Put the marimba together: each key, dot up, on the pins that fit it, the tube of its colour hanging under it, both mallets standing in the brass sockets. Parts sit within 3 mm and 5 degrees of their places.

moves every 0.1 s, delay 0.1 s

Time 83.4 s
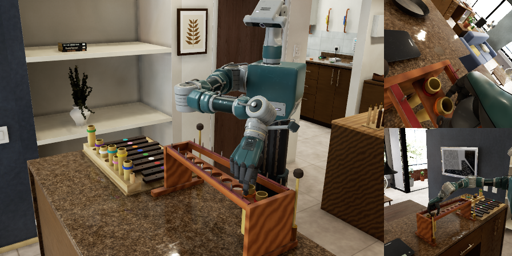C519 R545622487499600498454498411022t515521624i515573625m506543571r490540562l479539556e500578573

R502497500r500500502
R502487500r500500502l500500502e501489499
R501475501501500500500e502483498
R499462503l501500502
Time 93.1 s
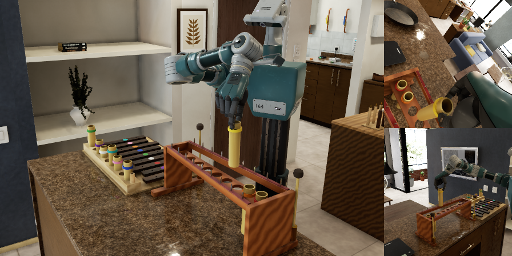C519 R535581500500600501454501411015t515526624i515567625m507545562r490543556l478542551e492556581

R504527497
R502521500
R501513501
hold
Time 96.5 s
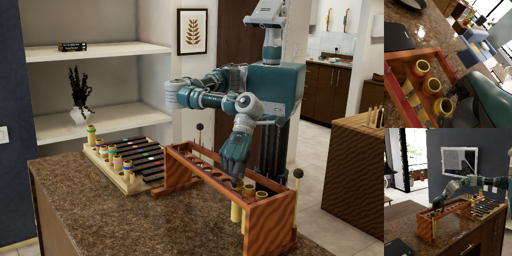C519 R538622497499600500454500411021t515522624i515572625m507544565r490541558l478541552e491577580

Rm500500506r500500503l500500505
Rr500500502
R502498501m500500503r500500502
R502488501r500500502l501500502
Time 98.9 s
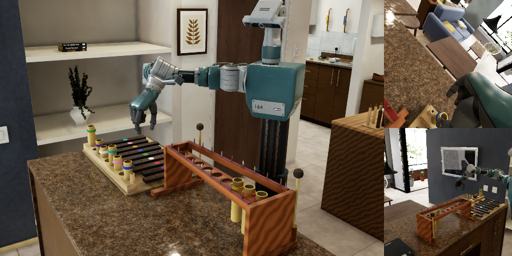C519 R460604563500600500434500425028t514517624i515576625m507544574r490540566l479539560e461574662

R457503550500505501500
R459505551501505501500
R460505552500505500500
R460505553500504500500
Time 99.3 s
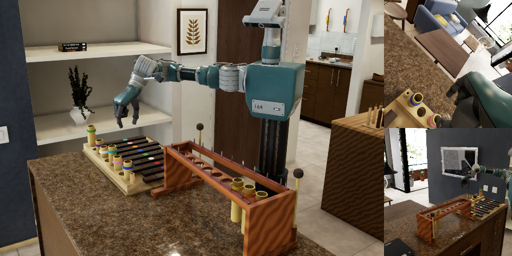C519 R441606583500600500430500429028t514517624i515576625m507544574r490540566l479539560e468573682

R461506554500504500500
R461506553500505501500e518504528
R461506553500505501500e516506523
R461505553500504500500e514505518
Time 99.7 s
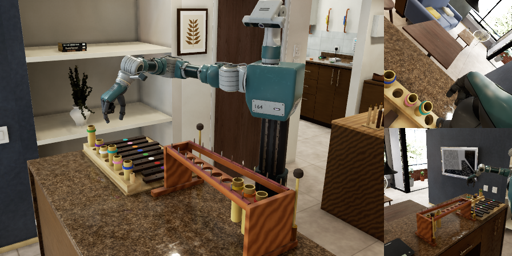C519 R424609605500600500425500434028t514517624i515576625m507544574r490540566l479539560e476572696

R461505553500504500500e512501515
R461506553500505501500
R461505553500505501500
R462506553501505500500
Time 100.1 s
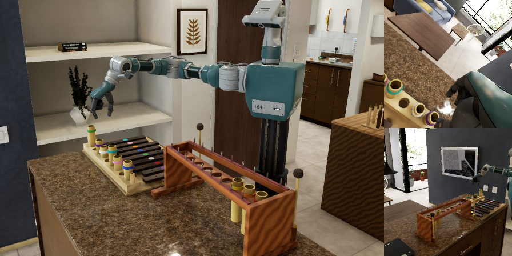C519 R407611626500600500421500438028t514517624i515576625m507544574r490540566l479539560e482574703

R463508550501504500500
R470517540500503501500
R479526528500503501500
R490528514
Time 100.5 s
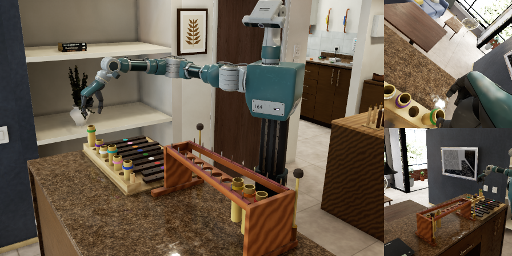C519 R392616646500600500418500443028t514517624i515576625m507544574r490540566l479539560e482574703

R498523505
R502513500
hold
R502500499
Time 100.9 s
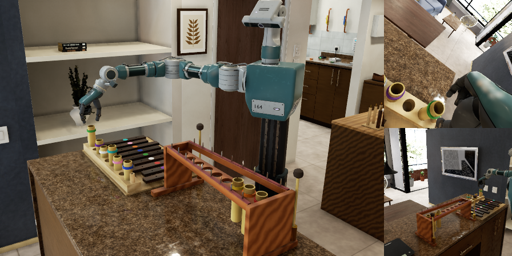C519 R389625650500600500417500444028t514517624i515576625m507544574r490540566l479539560e482574703

hold
R501501500
R501507499
R501515499
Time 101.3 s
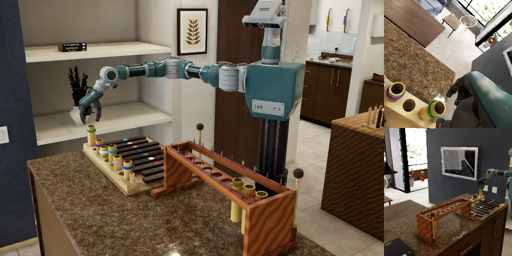C519 R388626650500600500417500444028t514517624i515576625m507544574r490540566l479539560e482574703

R501518499
R501516499e497504497
R502509499e497504498
Re498503498
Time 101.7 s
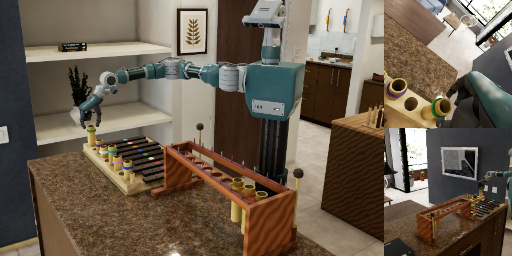C519 R388632650500600500417500444028t514517624i515576625m507544574r490540566l479539560e481574702

hold
Rt501503500i500498500
Rt501505500i500495500
hold
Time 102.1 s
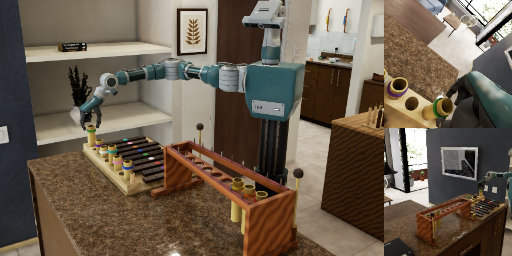C519 R388633650500600500417500444026t515518624i515575625m507544574r490540566l479539560e481575702

Rt500504500i500495500
Rt500503500i500495500
hold
Rt500503500i500495500
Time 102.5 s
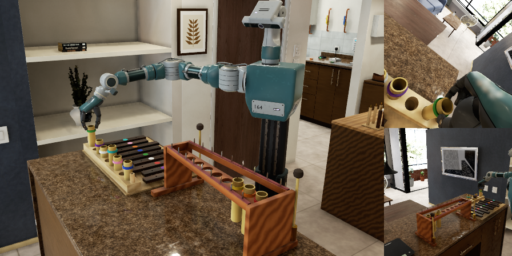C519 R388633650500600500417500444019t515523624i515570625m507544574r490540566l479539560e481575702

Rt500499500i500499500
Rt500504500i501495499r500500499l500500499
Rt501510498i502490497m500500497r500500497l500500497
R502498500t501513498i502488497
R502492500t501512497m500500497r500500497l501500497
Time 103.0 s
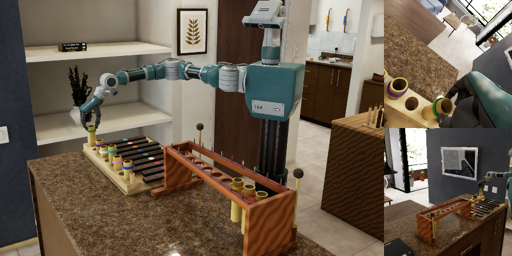C519 R388633650500600500417500444016t515524624i516566625m507544572r490540564l479539558e481575702

R502484500t501513497i501488497m500500497r500500497l501501497
R502477499m500500497
R502474500m500500497r500500497l500500498
R502477500m500500497r500500497l500500498
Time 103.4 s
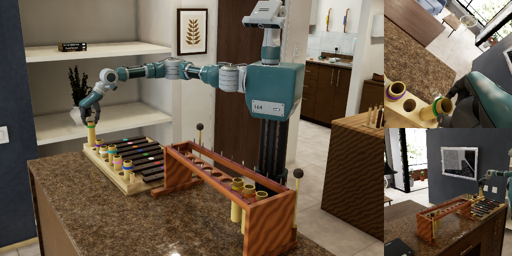C519 R388628650500600500417500444015t515525624i515567625m507544569r490540561l479540555e482574703

R502483500
R502491500m500500497r500501498l500501498
R501496500
hold
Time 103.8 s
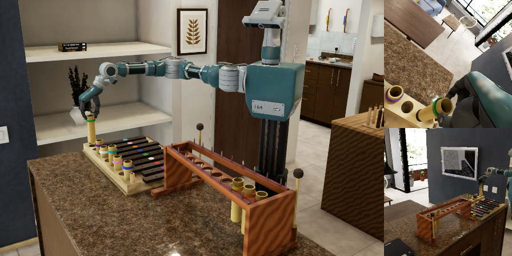C519 R388621650500600500417500444015t515525624i515567625m507544565r490540558l479540552e482574703

R502499499m500501498r499501499l500501499
R504498500
R511493505500499500500
R520486510500498500500r500501499
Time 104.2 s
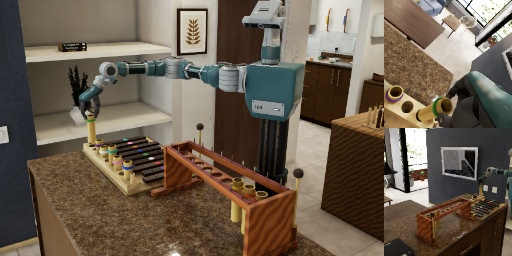C519 R389620650500600500417500444016t515525624i515567625m507545563r490541557l478542551e482574703

R530479514499498500500e518503520
R537475514499497500500
R541474497499496500500
R543475477500496500500
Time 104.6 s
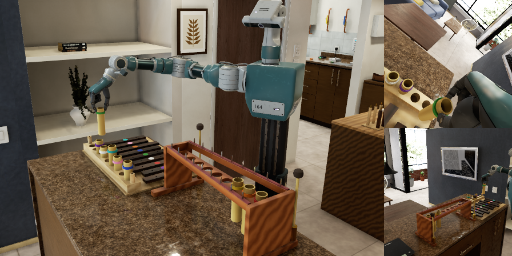C519 R401612656499600500419499441016t515525624i515567625m507545563r490542556l478542551e490574711

R543477459500496499500
R542479451500496499500e497499498
R541481448500495499500
R541480448500495499500
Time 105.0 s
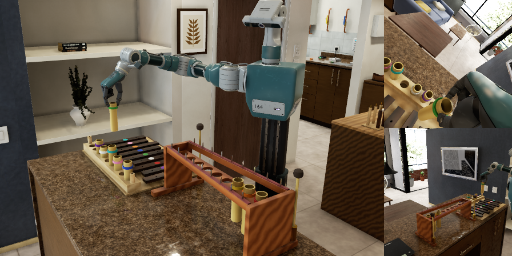C519 R416604642499600500422499438016t515525624i515567625m507545563r490542556l478542551e494573714

R541480450500495499500
R542480450500495500500
R542480450500496500500e476501477
R542480449500496499500
